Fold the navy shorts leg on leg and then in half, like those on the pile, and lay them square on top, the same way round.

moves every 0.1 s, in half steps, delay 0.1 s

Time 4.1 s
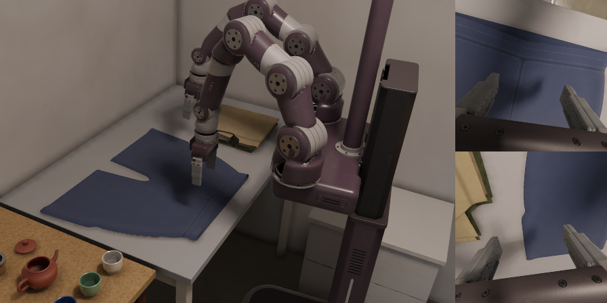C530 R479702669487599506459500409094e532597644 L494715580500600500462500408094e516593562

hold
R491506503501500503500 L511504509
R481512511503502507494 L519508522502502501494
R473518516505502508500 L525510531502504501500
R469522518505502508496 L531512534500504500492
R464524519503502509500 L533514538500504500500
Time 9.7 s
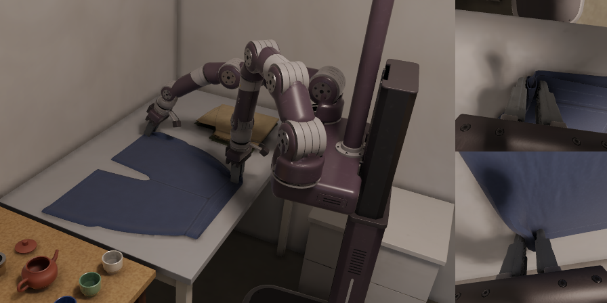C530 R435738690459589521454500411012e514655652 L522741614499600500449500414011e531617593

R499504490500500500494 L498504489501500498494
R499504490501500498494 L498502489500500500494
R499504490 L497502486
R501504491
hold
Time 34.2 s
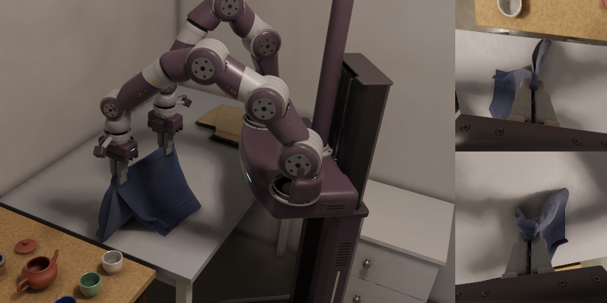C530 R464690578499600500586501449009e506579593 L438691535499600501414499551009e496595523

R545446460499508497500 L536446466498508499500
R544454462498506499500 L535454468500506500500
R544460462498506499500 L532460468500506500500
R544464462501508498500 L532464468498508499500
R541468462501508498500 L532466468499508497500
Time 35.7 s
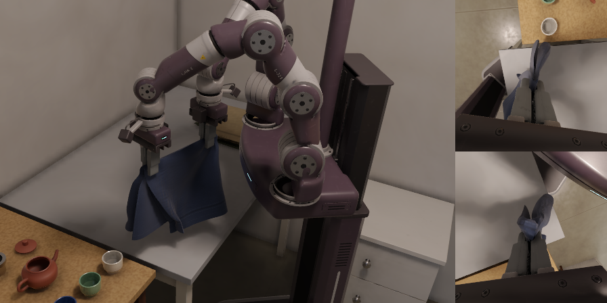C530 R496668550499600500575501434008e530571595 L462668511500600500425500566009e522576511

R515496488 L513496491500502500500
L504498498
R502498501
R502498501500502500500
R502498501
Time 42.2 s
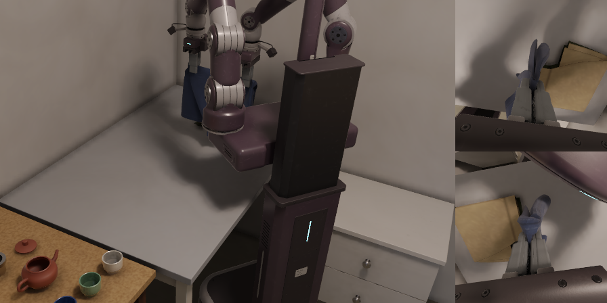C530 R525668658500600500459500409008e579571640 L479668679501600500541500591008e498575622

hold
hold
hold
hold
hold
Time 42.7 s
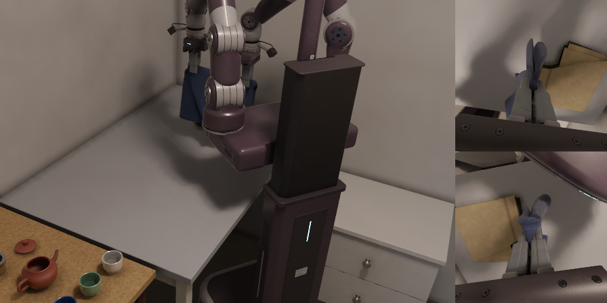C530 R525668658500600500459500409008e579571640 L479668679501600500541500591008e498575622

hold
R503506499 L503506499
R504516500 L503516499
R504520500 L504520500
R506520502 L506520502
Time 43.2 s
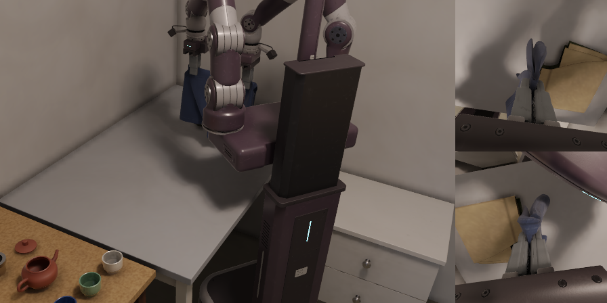C530 R526671658500600500458500409008e578571640 L480671679501600500541500591008e497576623

R508520503 L505520503503500499500
R508522503 L507522504
R508522505 L507522507
R509522508 L506522509503500499500
R508522510 L508522510
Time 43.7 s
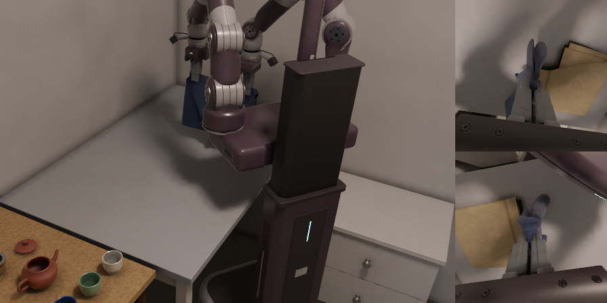C530 R527678660500600500459500409008e575572642 L481678681501600501541498591008e497578627

R510522511e481502511 L510522511503502499500
R510522514500500500500 L510522514503502499500
R511522516 L511520516504500500500
R511520519 L512520522
R513516525 L513516525504500498500
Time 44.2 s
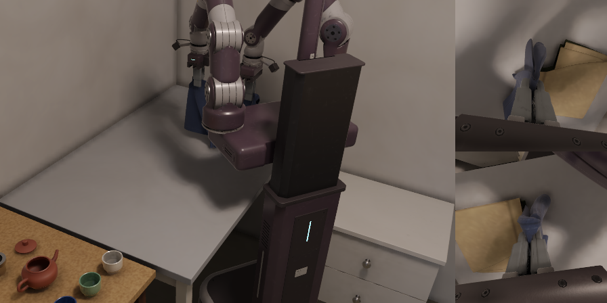C530 R530684665500600500459500409008e570574646 L484684686501600504541496591008e497581633

R515516529 L515516529505500496500
R515518531 L517516532506500499500
R518518535 L518516535506502499500
R520516539 L519516541507502497500
R522516540 L521516542507500497500
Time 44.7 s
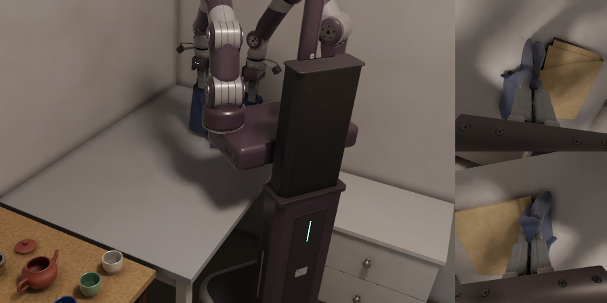C530 R534690675500600500459500409008e568576652 L488690696504600508541492591008e497586640

R522516543 L522516543507500497500
R522520543 L522518543507500497500
R521522542 L521522545507500497500
R519524541 L520526544507500497500
R519528541 L519528541506500499500
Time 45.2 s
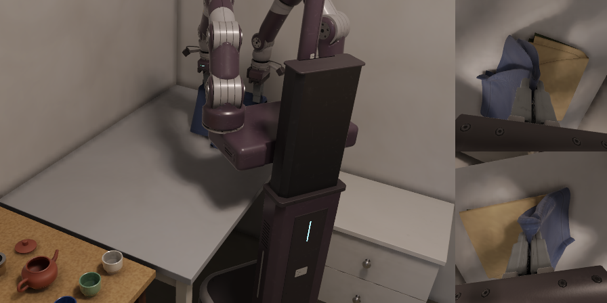C530 R540696687500600500459500409008e566579661 L494696708506599512541486590008e498593649

R519532541 L520530539506500499500
R519532541 L520530539507500497500
R520532539 L520532539507500497500
R518532538 L518532538506502499500
R518532535 L518532538506502499500
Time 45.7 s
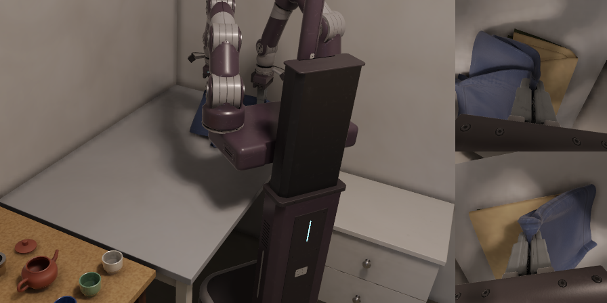C530 R545706698500600500459500409008e564586672 L499706719507598516541482590008e500603658

R518532535 L517532537506500499500
R517532537 L518532535506500499500
R516534534 L516532534504500498500
R515532531 L514530533504500498500
R514530530500500500500 L515530531
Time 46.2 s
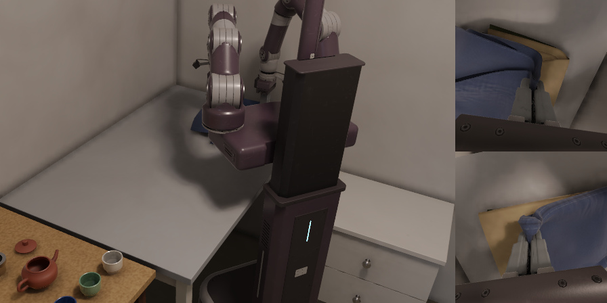C530 R550715709500600500459500409008e564594683 L504715729509598519541480589008e502614665

R513528528 L515526529506500499500
R513526525 L513526525
R511522524 L511522524
R512520522 L510520521
R510518521 L510518521
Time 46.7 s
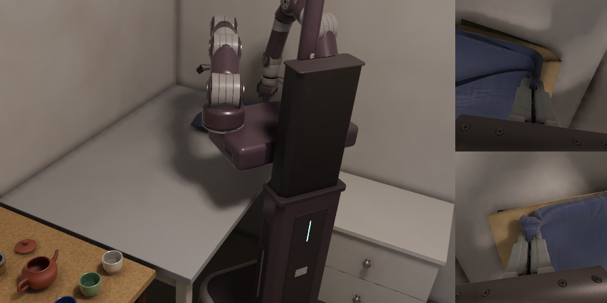C530 R553723716500600500459500409008e565602690 L507723737509598520540478589008e504625669

R510516518 L510516518
R508512517 L508512517
R506512513 L507512514
R506510513 L507510512
R505508510 L505508510
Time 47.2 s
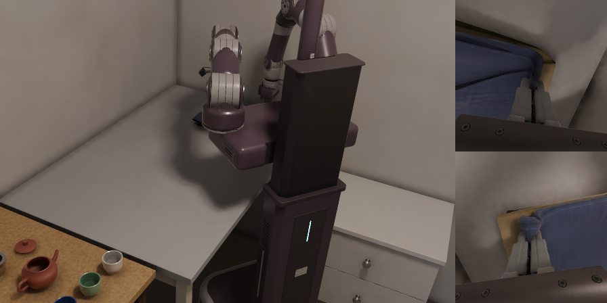C530 R555727721500600500459500409008e566606694 L510727742509598520540478589008e505632672

R504504505 L503504507
hold
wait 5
L498498499
hold
hold
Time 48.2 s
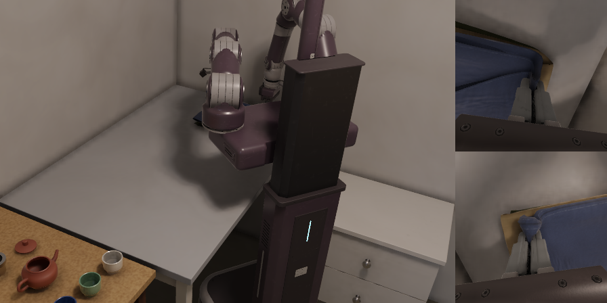C530 R556728722500600500459500409008e567607695 L510728743509597520540478589008e505634672

hold
R497488491 L497488491
R492478483 L493478481
R490472475 L490470475
R488468471 L488468471500500500500
R486464467 L485466469
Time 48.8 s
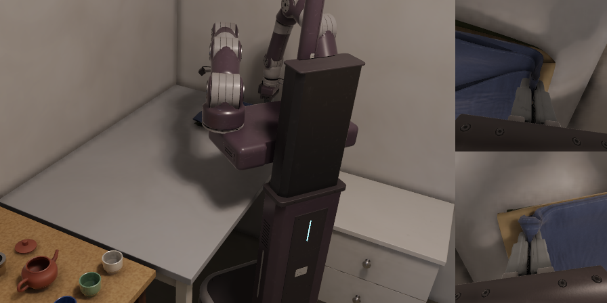C530 R554723718500600500459500409008e566601690 L508723739509597521540477589008e504625670

R487462465 L484462466497500501500
R485460464 L483458463
R483456460 L483456460497500501500
R482452458 L482452458496500502500
R482450455 L482448455496500502500
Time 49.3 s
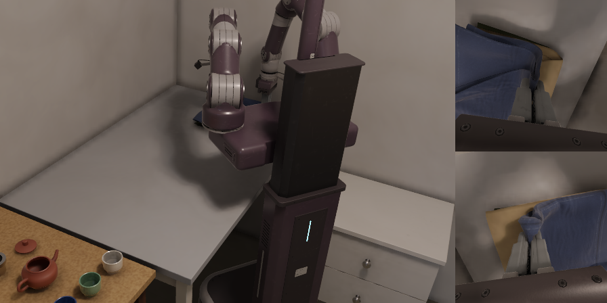C530 R550712709500600501459501409008e565591680 L504713730508598519540479589008e502611663

R481446452 L479446451494500501500
R479442448 L477442447493500503500
R477440447 L475438446493500503500
R478438445 L476436444493502503500
R476438444 L476438444491502503500
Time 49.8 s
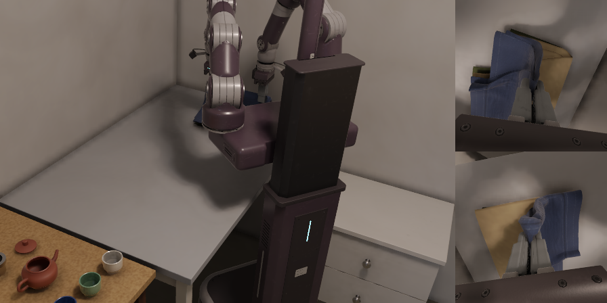C530 R544697695500600501459501409008e568580663 L498697716506599515541484590008e500595652

R476440444 L475440443491500503500
R475442446 L475442443493500503500
R478446445 L475444446493500503500
R477446447 L477444447492500505500
R477448447 L477446447492500505500
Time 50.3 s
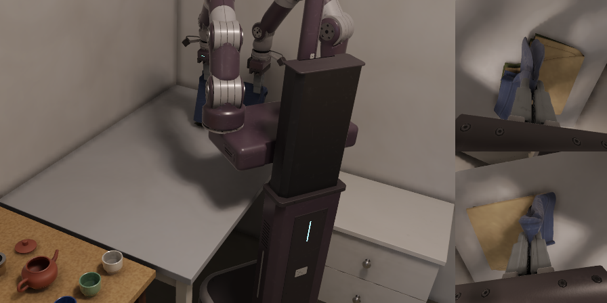C530 R537682681500600501459501409008e575573649 L491682701504600509541490591008e499584638

R477454447500502500500 L477452447493500503500
R477462447 L477462447493500503500
R479476448 L475476446494500501500
R478486450 L477486447494500501500
R476492449 L476490449
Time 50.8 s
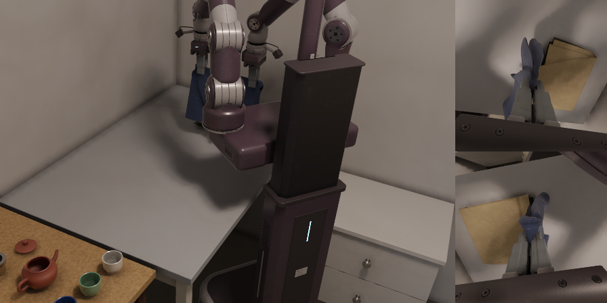C530 R531672668500600501458501409008e579571642 L485673689502600505541495591008e498578629

R478494450 L478492450496500502500
R479494451 L478494450496500502500
R479496451 L478496453496500502500
R480498454 L480496456
R482498458 L481496459
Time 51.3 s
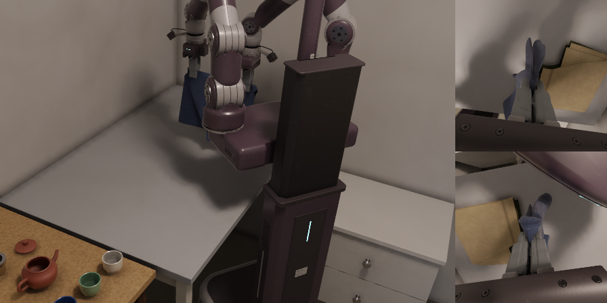C530 R525671653500600501458501409008e577571639 L479671674501600502541498591008e498574618

R485498464 L483498463
R487498468 L487498468496502502500
R493498481 L492496483
L496498495499500502500
L500498500
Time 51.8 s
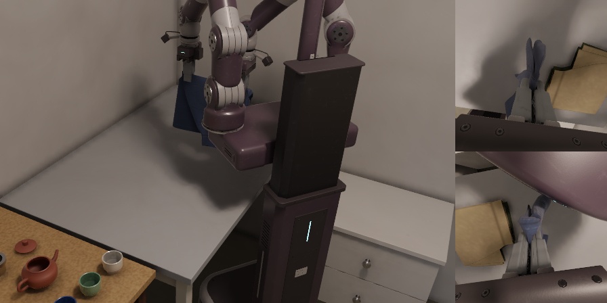C530 R521671645500600501458500409008e575571638 L475671666500600501542499591008e498573614

hold
R501498498
hold
hold
hold
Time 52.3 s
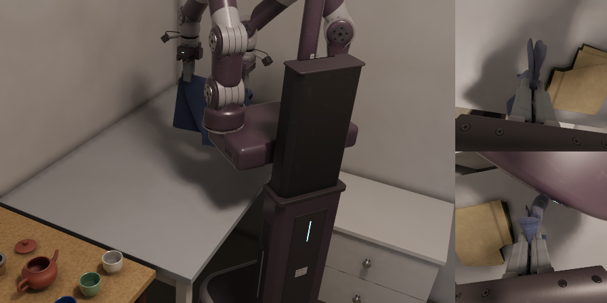C530 R521671645500600500458500409008e575571638 L475671666500600501541499591008e498573614

hold
hold
hold
hold
hold
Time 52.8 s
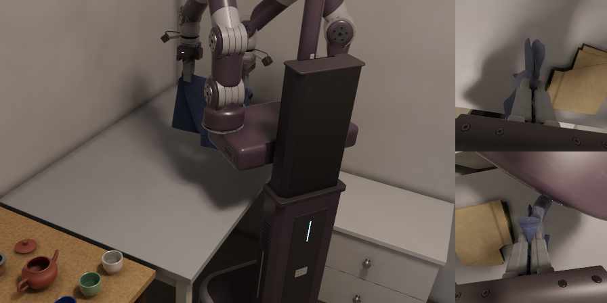C530 R521671645500600500458500409008e575571638 L475671666500600501541499591008e498573614

hold
hold
hold
hold
hold
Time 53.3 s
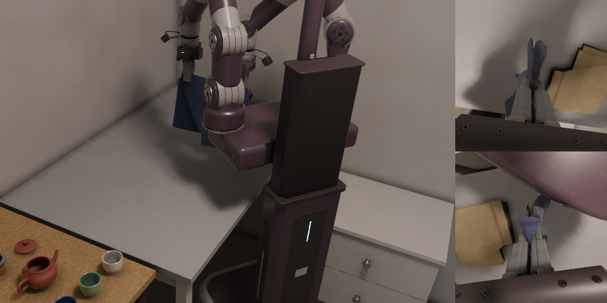C530 R521671645500600500458500409008e575571638 L475671666500600501541499591008e498573614

hold
hold
hold
hold
hold
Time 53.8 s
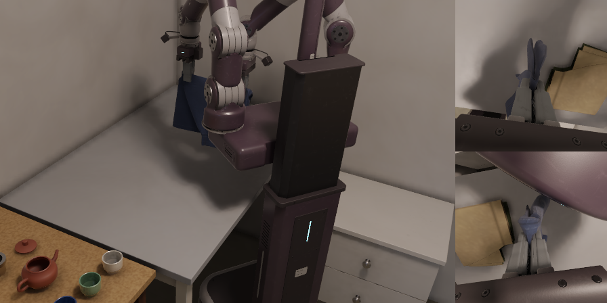C530 R521671645500600500458500409008e575571638 L475671666500600501541499591008e498573614

hold
hold
hold
hold
hold
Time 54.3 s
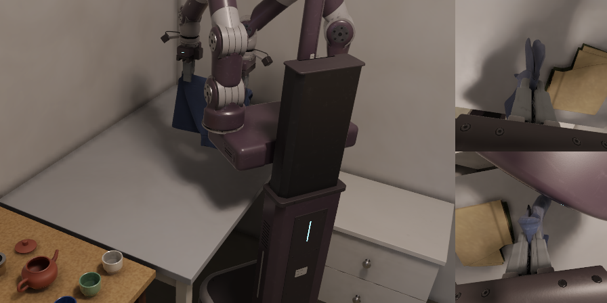C530 R521671645500600500458500409008e575571638 L475671666500600501541499591008e498573614

hold
hold
R494506501 L493504503
R487512506 L485510505
R481514507 L480514506
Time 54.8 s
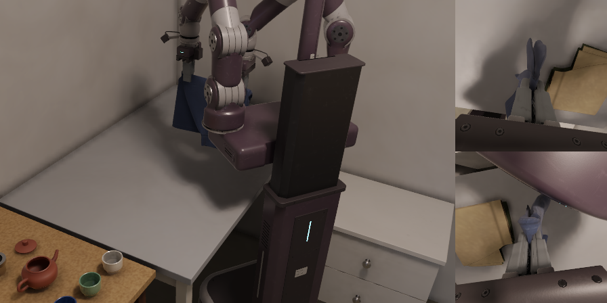C530 R520672646500600500458500409008e573571639 L474672667500600501541499591008e497574616

R480514506500500500500 L478516508
R481518507 L480518509
R480520509 L480518509
R481520507 L480520509
R482522505 L481522507
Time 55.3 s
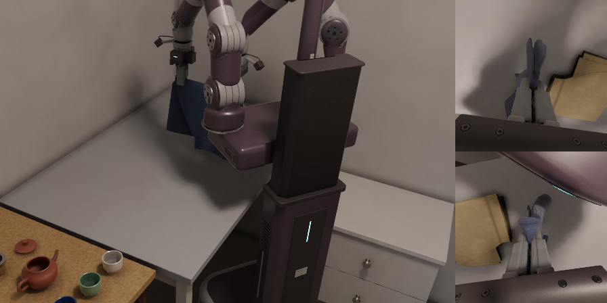C530 R514677648500600500458500409008e565574640 L468677669500600500541499591008e492576621

R485526505 L484524506
R488526507 L487526506
R492528509 L490528508
R495532511 L494530513
R497534515 L496532517503500499500
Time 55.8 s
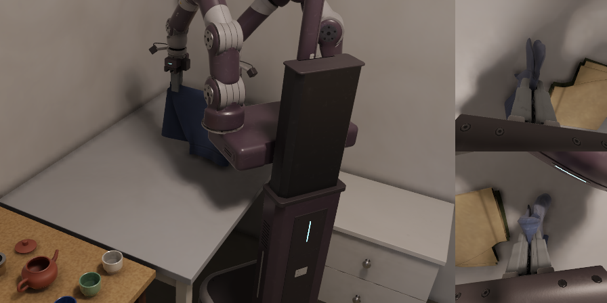C530 R510685651500600500458500409008e557578642 L464685671501600500541499591008e488581628

R501536520 L499534521
R505536522 L502534523503500499500
R508536524 L506534528504500500500
R510532528 L508532529504500500500
R513532528 L512530526
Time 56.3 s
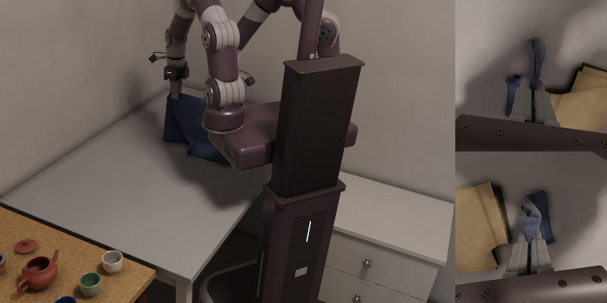C530 R510695657500600500459500409008e551583647 L464696678502600503541497591008e485587636

R520530527 L518528528503500499500
R525528528 L525526531506500499500
R531526529 L530524531
R537524531 L534522532503500499500
R540518530 L537518531503502499500
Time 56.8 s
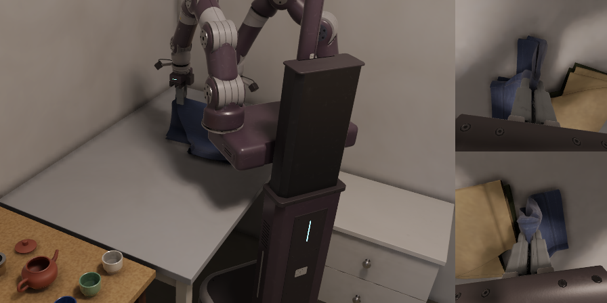C530 R515704665500600500458500409008e549586653 L470704686502600505541494591008e486593643

R541514529 L538514529506502499500
R542510527 L540510526
R544508524 L541506524504500498500
R545506522 L544504524504500498500
R544504521 L544504524504500498500
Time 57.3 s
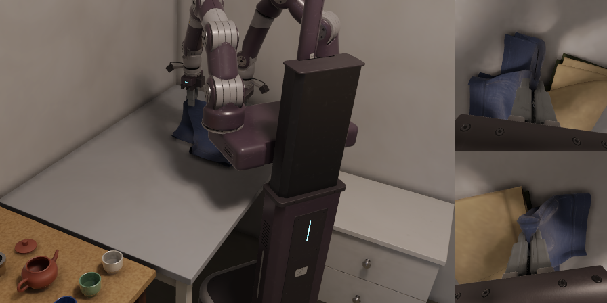C530 R526707673500600500458500409008e553587659 L480708694504600508541491591008e491596648

R543504523 L543502523506500499500
R539504525 L537502524506500499500
R531502525 L530502527504500498500
R525502528 L527502529504500498500
R522504528 L521502530504500498500
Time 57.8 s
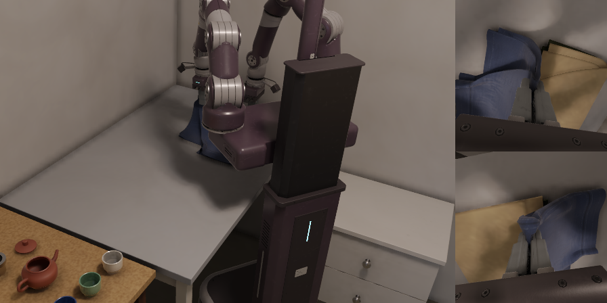C530 R536709680500600500459500409008e557587664 L490709701505599511541488590008e496598652

R519504529500500500500 L519502529504500498500
R518502531 L517500530504500498500
R517500530 L517500530504500498500
R514502526 L515500529506500499500
R513502525 L514502526
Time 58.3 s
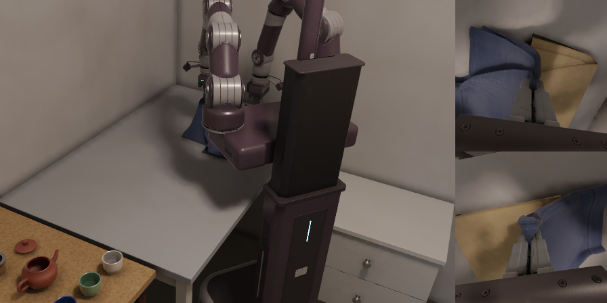C530 R541710689500600500459500409008e560589670 L495710710507599514541484590008e498602655

R513500525 L511500524503500499500
R510500521 L510500521503500499500
R507500512 L507498512
hold
hold
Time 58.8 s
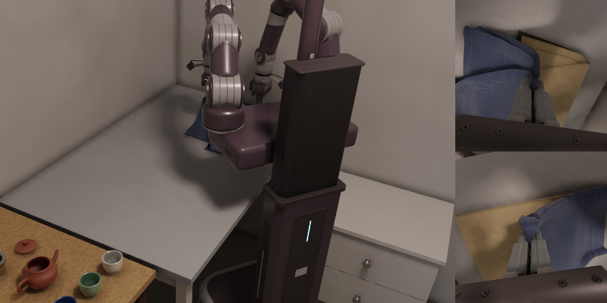C530 R543711695500600500459500409008e561589673 L497711715507599516541483590008e499604657

hold
hold
L500498500
hold
hold
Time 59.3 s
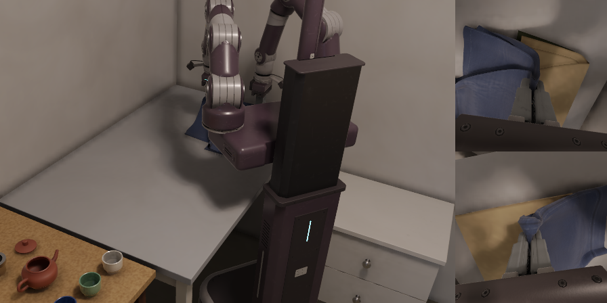C530 R543711695500600500459500409008e561589673 L497711715507599516540483590008e499604657

hold
R506500506 L505500508
R509502515 L509502515501500498500
R509506523 L512504522503500499500
R512506526 L513506525503500499500
R513508528 L512508529
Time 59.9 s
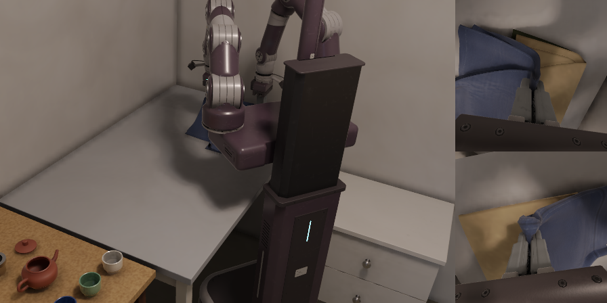C530 R545712698500600500459500409008e562591675 L499712718507598516540482590008e500607659

R515510529 L515510529504500498500
R515510529 L517510530
R515512531 L515510531
R515514531 L514512530503500499500
R514514530 L514516530
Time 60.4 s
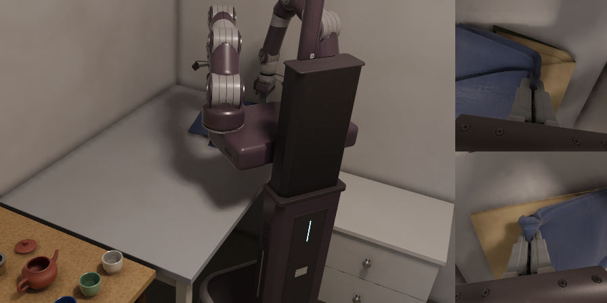C530 R549716707500600500459500409008e564595683 L503716728508598518540481590008e502615665

R515516529 L515516531506500499500
R513516528 L515516529
R513518528 L513516528
R512518526 L512518526
R511518524 L511520524
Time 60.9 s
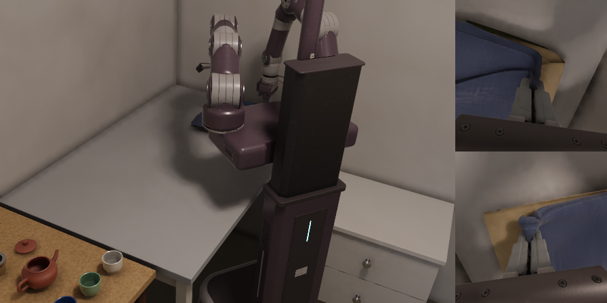C530 R553721716500600500459500409008e566601689 L507721736508598519540479589008e504625669

R510518521 L510518521503502499500
R510518518 L510516518
R508516517 L509516515504500498500
R507514514 L507514512
R505510510 L504510512
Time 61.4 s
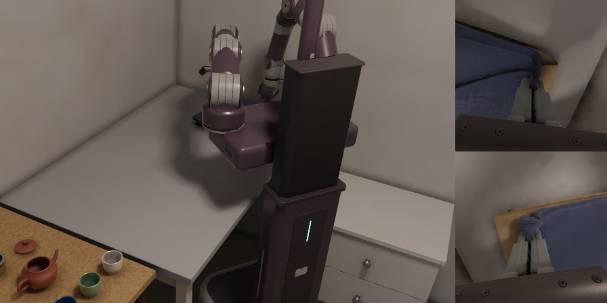C530 R556727721500600500459500409008e567606694 L510727742509597520540478589008e505633672

R502506504 L503506507
hold
hold
hold
R501500498 L501500498
R503502499 L503502499503500499500
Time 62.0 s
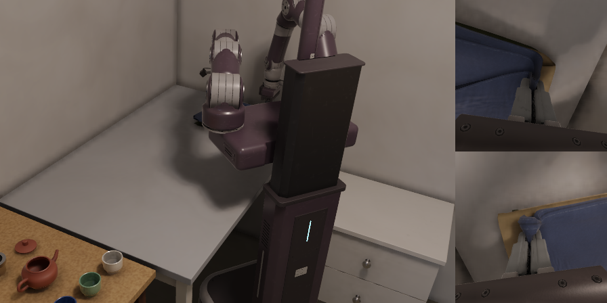C530 R556728723500600500459500409008e567607695 L510728743509597521540477589008e506635672

L503502499
R504500498 L504500498503500499497
R506500499 L504500498
R504502500500500500510 L503500499501500498505
R503502502500500500505 L503498502
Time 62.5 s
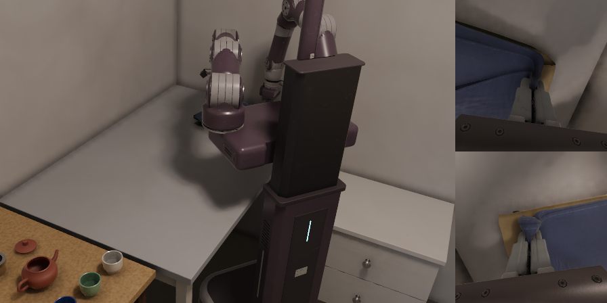C530 R557728723500600500459500409008e568608695 L511729744510597522540476588011e506635672

R503500502500500500512 L503498502503500499510
R502498504 L503498502
R504498505500500500520 L504496505503500499511
R505498508 L503494507504500498500
R503498509501500498511 L505494508504500498510
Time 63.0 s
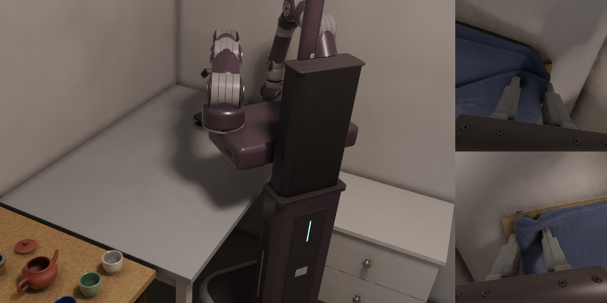C530 R558729724500600500459499409034e569608696 L512729745510597524540474588034e506636672

R503498509 L503494509
R505498510500500500510 L503494509503500499511
R507498512 L505492510504500498500
R505498510 L505492510
R502498508 L504494505
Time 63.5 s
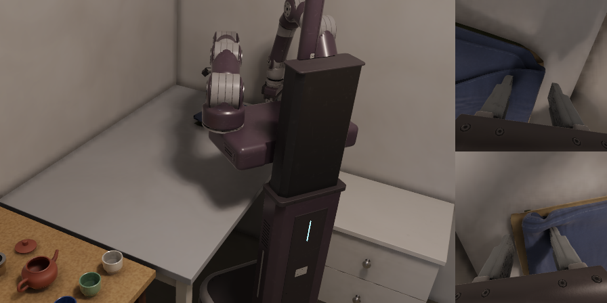C530 R560729728500600499459500409055e570609698 L513727749512596526539471587055e507638673

hold
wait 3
R499498497
R498498496
L498498496
hold
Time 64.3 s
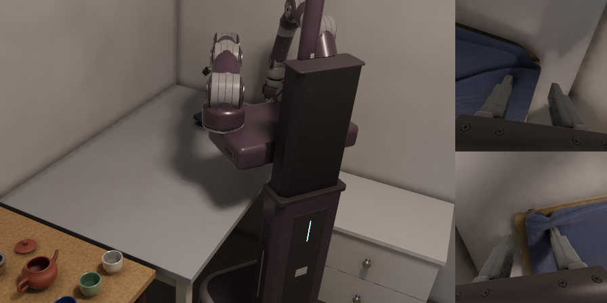C530 R560729729500600500459500409055e570609698 L514727749512596526539471587055e507638673

hold
hold
R499490497 L499488497
R499480497500500500503 L500478496
R499474497 L499472494
